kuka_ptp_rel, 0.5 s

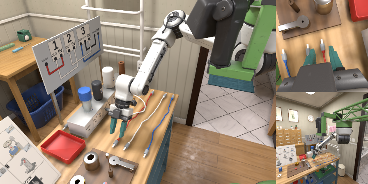R joints 41 94 -127 118 80 -28 -10, 778 122 60, 3 47 -88, 100 -7 0, 38. Torso joints 455. Base. Camera 466 644 712, 30 -75 -58, -93 -37 0

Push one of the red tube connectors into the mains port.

PTP_REL {A1 -1.41, A2 -4.92, A3 -2.61, A4 -3.78, A5 -5.76, A6 0.95, A7 2.56}
SET_torso({t1 0.9})
